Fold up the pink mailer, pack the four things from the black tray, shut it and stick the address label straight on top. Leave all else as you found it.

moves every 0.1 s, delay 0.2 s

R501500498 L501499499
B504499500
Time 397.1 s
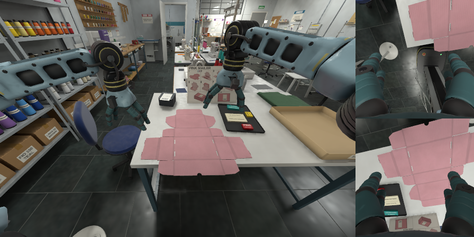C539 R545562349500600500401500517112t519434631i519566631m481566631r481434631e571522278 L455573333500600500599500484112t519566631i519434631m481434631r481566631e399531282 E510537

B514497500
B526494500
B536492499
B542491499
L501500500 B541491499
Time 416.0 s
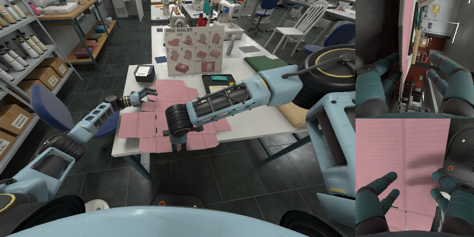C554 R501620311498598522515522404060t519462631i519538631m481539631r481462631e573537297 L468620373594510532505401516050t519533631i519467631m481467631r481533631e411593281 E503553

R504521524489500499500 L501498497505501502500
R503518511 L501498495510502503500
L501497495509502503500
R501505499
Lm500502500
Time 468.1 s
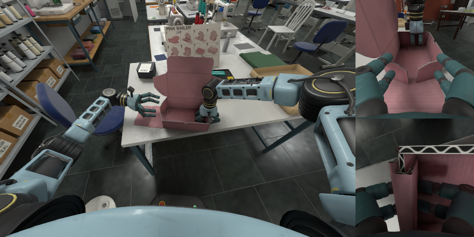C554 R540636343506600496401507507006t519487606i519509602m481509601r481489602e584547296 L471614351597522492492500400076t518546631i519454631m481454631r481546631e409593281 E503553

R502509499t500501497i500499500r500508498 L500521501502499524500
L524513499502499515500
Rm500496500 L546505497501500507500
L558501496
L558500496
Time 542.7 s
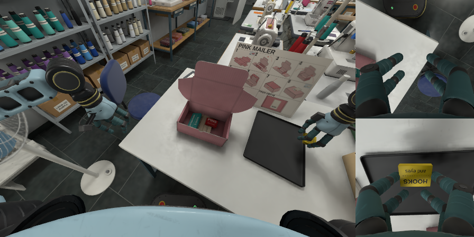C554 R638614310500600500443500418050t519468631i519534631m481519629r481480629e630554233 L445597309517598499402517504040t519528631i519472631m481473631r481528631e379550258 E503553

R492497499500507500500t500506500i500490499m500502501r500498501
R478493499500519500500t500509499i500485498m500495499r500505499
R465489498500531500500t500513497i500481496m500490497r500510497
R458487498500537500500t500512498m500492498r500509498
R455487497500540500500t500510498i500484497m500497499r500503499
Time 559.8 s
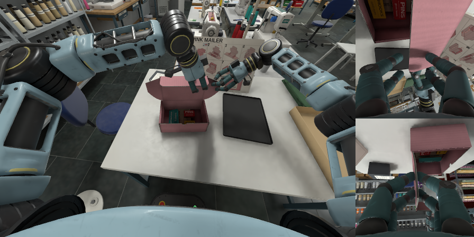C554 R545590363425567500497497400000t519496630i519508630m481508630r481496629e600556287 L522573347540584536487466593038t520526632i519472631m481471631r481528631e429538301 E503553

L437467513495503494500
L422483513494504492500e447512485
L414496513493505491500e444518481
L411502514492505491500t500500499e448521478
L411504514492506491500e456521477
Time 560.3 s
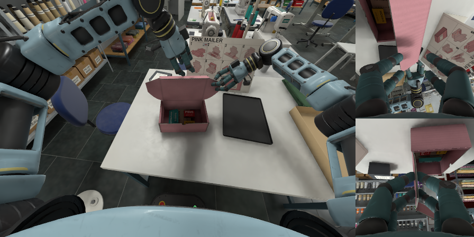C554 R545590363425567500497497400000t519496630i519508630m481508630r481496629e600556287 L505559352546584528490474596040t519528632i519472631m481472631r481528631e419538298 E503553

L412509516491506490500e466520480
L419523520488508487500
L431539525486509484500
L457555525486509484500
L482561521488507486500
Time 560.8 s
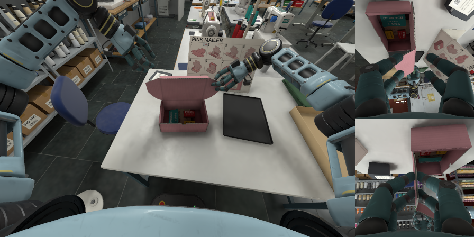C554 R545590363426567500497497400000t519496630i519508630m481508630r481496629e601556287 L469561359560579513495487599040t519528631i519472631m481472631r481528631e401546289 E503553

L497547512492505491500
L502526504
hold
hold
Rt500526483i500461468m500460466
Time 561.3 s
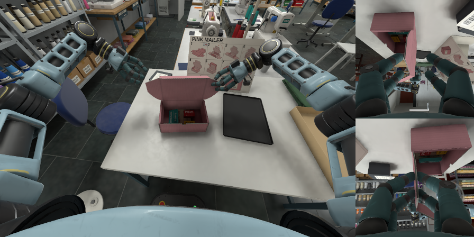C554 R545590363426567500497497400000t519496630i519508630m481508630r481496629e601556286 L459581366574567494505503600040t519528631i519472631m481472631r481528631e407556293 E503553

hold
L500500499
hold
R501499499 L501500499
hold
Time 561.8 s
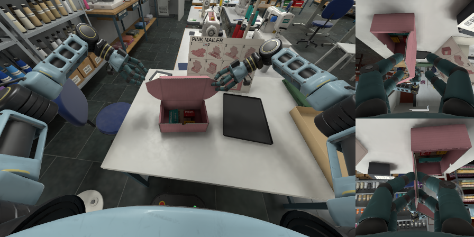C554 R545590363426567500497497400000t519496630i519508630m481508630r481496629e601556287 L459581366574567495505503600040t519528631i519472631m481472631r481528631e407557293 E503553

L502500499
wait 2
L500499498
hold
L505504494502496500500t500496500i500505500m500506499r500495500
L515513486505490500500e472510480
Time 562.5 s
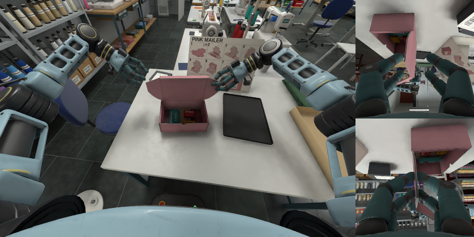C554 R545590363426567500497497400000t519496630i519508630m481508630r481496629e600556287 L460582366574567495505503600040t519528631i519472631m481472631r481528631e408557294 E503553

L522519482506488500500t500496500i500505500m500506500r500495500e468512475
L523520485t500496500i500505500m500505500r500495500
Ri500461467m500460465r500533473 L519516492t500496500i500505500m500504500r500495500
L513511498t500496500
L508506500t500494498i500510497m500510497r500490497
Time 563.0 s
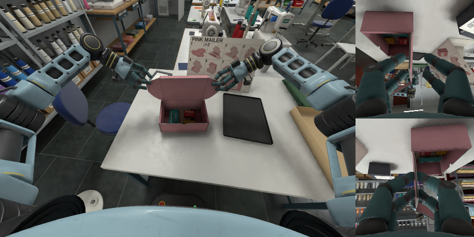C554 R546590363426567500497497400000t519496630i519508630m481508630r481496629e601556287 L466587363574567506494497600030t519523631i519477631m481478631r481523631e399560287 E503553

Lt500498500i500501500m500501500r500499500
Lt500494499i500510497m500510497r500490497
Lt500501501i500496501m500497501r500503501
Lm500497501
Lt500503501
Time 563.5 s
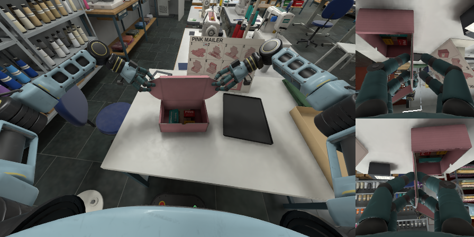C554 R546590363426567500497497400000t519495630i519508630m481508630r481496629e600556287 L469590362574567507493497600017t519517630i519485630m481484630r481516630e400561287 E503553

Lt500497501i500502501m500502501r500497501
Li500503501r500496501
Lt500495500i500504500
Lt500495500i500505500m500504500r500495500
Lt500495500i500505500m500505500r500494500
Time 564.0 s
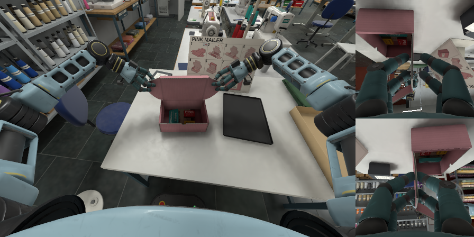C554 R546590363426567500497497400000t519495630i519508630m481508630r481496629e600556287 L469590362574567507493497600018t519517631i519483631m481483631r481516631e400561288 E503553

Lt500495500i500505500
Lt500495500i500505500m500505500r500495500
Lt500495500i500505500m500505500r500495500
Lt500495500i500505500m500505500r500495500
Lt500495498i500507497m500508497r500492497
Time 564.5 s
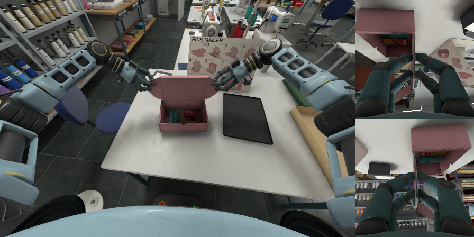C554 R546590363426567500497497400000t519496630i519508630m481508630r481496629e600556287 L469590362574567507493497600003t519509631i519490631m481489631r481509631e400561288 E503553

Lt500484491i500524486m500524486r500476486
Lt500475482i500537471m500537471r500464471
R500500498500502500500 L500500498500498500500t500472480i500540467m500540466r500461466
R499500495502511500500 L501500494500489500500t500473481i500539467m500539467
R498500491503521500500 L502500489500478500500t500474482
R498500487504528500500 L503500484500471500500
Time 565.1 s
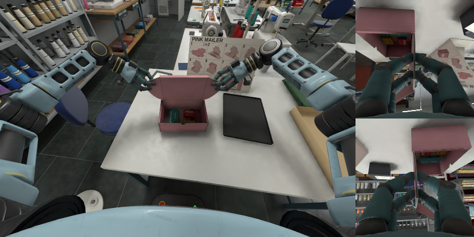C554 R545590363426567501496497400000t519495630i519508630m481508630r481496629e601556287 L469590362574567508492497600000t519505630i519493630m481493631r481505631e400561287 E503553

R496500486504531500500 L504500483500468499500
R494500487503532500500 L506500484500468498500
R492500487502533501500 L508500485500468498500e485490482
R491500486501533501500 L510500486500468499500e491490489
R490501486500532502500 L511501486500468499500e495492495
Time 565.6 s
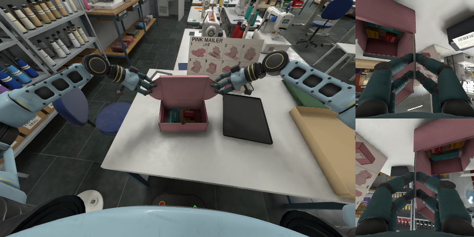C554 R544590360434567534456503410000t518495630i519507630m481508630r481496629e615555274 L470590358564567538451497587000t519505630i519493630m481493630r481505631e389560278 E503553

R488501487500532502500 L513500488500468499500
R487501489500532502500 L514500489500467498500
R485500491500533502500 L515500492500467498500
R485500493500533501500e488495518 L515500493501467499500
R485500494501533501500e482495525 L516500494501467499500
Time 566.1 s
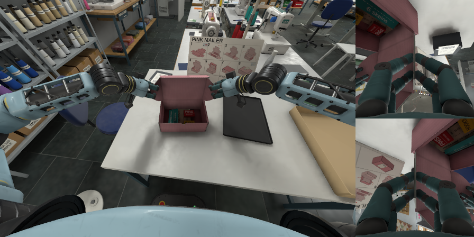C554 R541590356453566559423502436000t519495630i519507630m481507630r481495630e620550268 L474590354544566561420498560000t519505630i519493630m481493630r481505631e388557276 E503553

R485501495502533501500 L516500495502467499500
R484501496503533501500 L517501495503467499500
R485502495505532502500 L516502494505468499500
R487507490512527502500 L514507489511473498500
R490513485520520503500 L511512484519480498500
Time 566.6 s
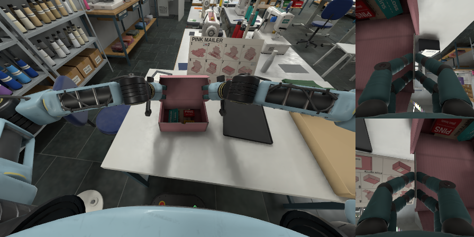C554 R536590353487564576401500483000t519495630i519507630m481507629r481495630e613549277 L480590352509564577401500512000t519505630i519493630m481493630r481505631e399559288 E503553

R493518479526515503500 L508517479526486498500e526521510
R495521478529511503500 L506520477529489498500e524524507
R497524479531507502500 L505524477531493499500e523525505
R498527480532503501500 L503527479532497500500e521527502
R500529482533500500500 L501529481532500502500e518528499
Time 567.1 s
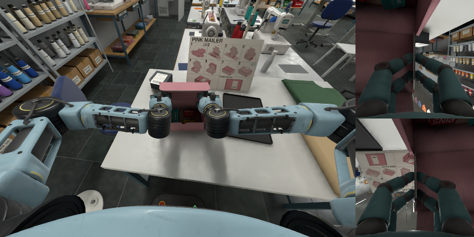C554 R533596346506537593400496508000t519495630i519507630m481507629r481495630e604556285 L483596345489537592401505486000t519505630i519493630m481493630r481505631e412567296 E503553

R501529484531498499500 L500528483531503503500e513532494
R501521488522497498500e490528499 L499521488522503503500e508525493
R500512493512498498500
L500504496
hold
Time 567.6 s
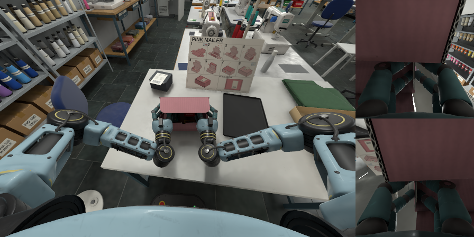C554 R533605340506499600400492506000t519495630i519507630m481507629r481495630e597570287 L483605339489499599401508489000t519505630i519493630m481493630r481505631e419578294 E503553

Rm500462467r500536472
hold
Lt500486493i500522487m500522487r500477486
Lt500499500i500499500m500499500r500499500
Lt500502500i500498500m500498500r500502500
Lt500504500i500496500m500496500r500504500
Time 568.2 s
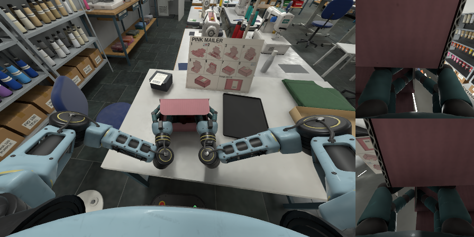C554 R533606339505495600400492504000t519495630i519507630m481507629r481495630e597572286 L483606338490495599401508490000t519505630i519493630m481493630r481506631e419580294 E503553

Lt500511500i500491500m500490500r500512500
Lt500523500i500480500m500481500r500523499
Lt500524499i500484500r500525498
Lt500520498m500489500r500513499
Lt500504500r500503500
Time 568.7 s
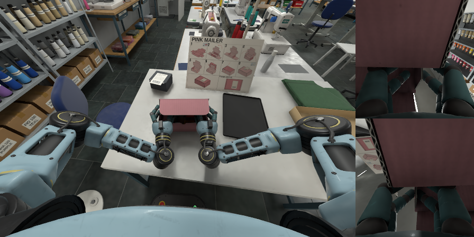C554 R533606339504495600400492504000t519495630i519507630m481507629r481495630e597572286 L483606338490496599401507490027t519522631i519479631m481480631r481521631e419580294 E503553

Lt500496501
Li500499500
hold
hold
Lt500499500
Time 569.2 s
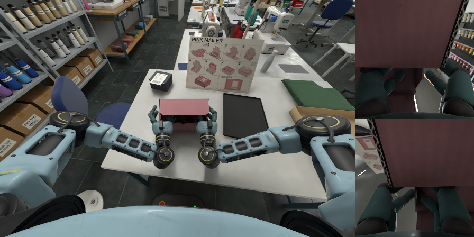C554 R533606339505495600400493505000t519495630i519507630m481507629r481495630e597572287 L483606338490496599401507490040t519529631i519472631m481473631r481529631e419580294 E503553

L498500500500502502500
L496500499500506506500e485499494
L490500488500507507500e474506485
L484500467500506506500e469518474
L472496463497503503500e457517464
L455489481493501501500e444498458
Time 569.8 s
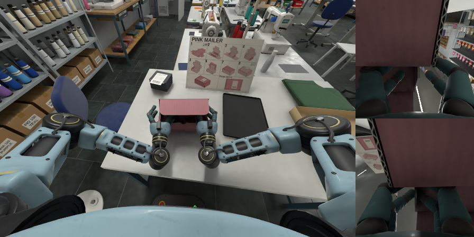C554 R533606339505495600400493504000t519495630i519507630m481507629r481495630e597572286 L482606337495495600400502495040t519528631i519472631m481473631r481528631e415580292 E503553

L450481506485498500500e444475465
L460476523475494501500
L476473528465497502500
L489471528458504503500
L496468523456512503500
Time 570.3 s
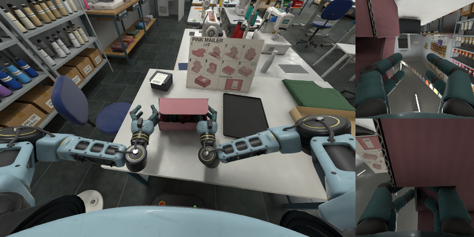C554 R533606339505495600400494504000t518495630i519507630m481507630r481495630e598572287 L466601334494517598400499494041t519528631i519471631m481473631r481528631e396577279 E503553

L499466517457517505500
L503464511461522507500
L507463508464526509500
L514464503469530511500
L521468499474534512500
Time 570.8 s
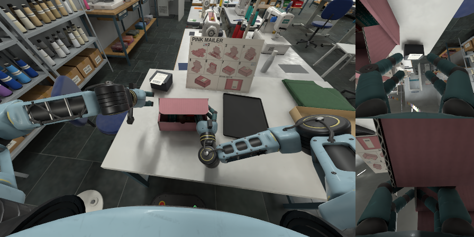C554 R533606339505495600400494505000t518495630i519507630m481507630r481495630e597572287 L463590342504565575401492512040t519528631i519472631m481473631r481528631e389559277 E503553

L529474494482538512500e522481523
L536481489490541511500
L541486485496543509500
L543489484499544508500
L547491484500544507500
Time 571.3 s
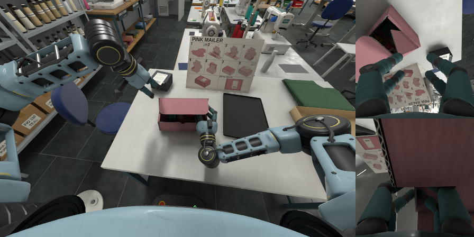C554 R533606339505495600400493505000t518495630i519507630m481507630r481495630e597572286 L474578341521589541425488565040t519528631i519472631m481473631r481528631e396549285 E503553

L553493484499543507500
L561497487497538508500
L569503491495530508500e565491531
L572513495494521508500e571493527
L568526498494513508500
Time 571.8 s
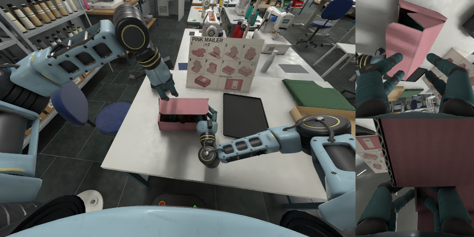C554 R533606339505495600400494505000t518495630i519507630m481507630r481495630e597572287 L493575335530592524473484595040t519528631i519472631m481473631r481528631e410547295 E503553

L552531500496508506500
L530528503500503503500
L511520503503500501500
hold
hold
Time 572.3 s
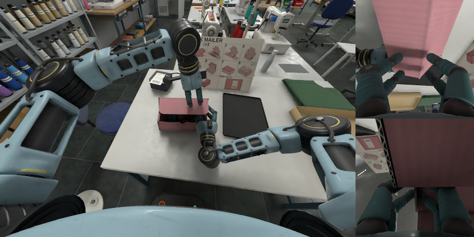C554 R533606339505495600400493505000t518495630i519507630m481507630r481495630e597572286 L518585335523597510496490599040t519528631i519472631m481473631r481528631e434547303 E503553

hold
hold
L500500500
hold
Rt500514493i500478487m500477487r500520489
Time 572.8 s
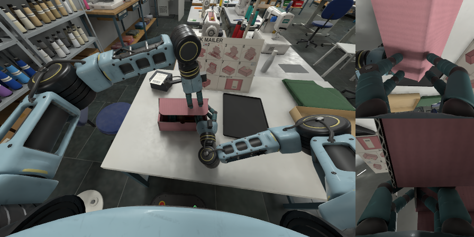C554 R533606339505495600400493505000t518495630i519507630m481508630r481495630e597572286 L518587335523596513495488599040t519528631i519472631m481473631r481528631e435548304 E503553

Rt500501500i500501500m500501500r500501500
Rt500498500i500502500m500502500r500498500
Rt500496500i500504500m500504500r500496500
Rt500488500i500510500m500510500r500489500
Rt500479499i500518500m500520500r500478500
Rt500479499i500514501m500514501r500483501
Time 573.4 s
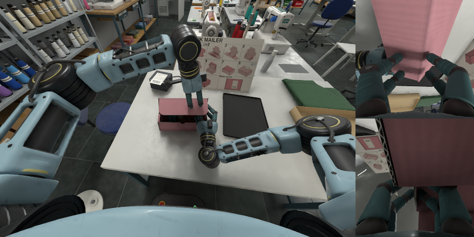C554 R533606339505495600400493505002t518492631i519510630m481511630r481493630e597572286 L518587336523596513494488599040t519528631i519472631m481473631r481528631e434548304 E503553

Rt500490499m500508500 Li500501501
Rt500499500
Rt500503501
R500499499500498498500i500501500 Li500501500
R501500500500495493500e510499493
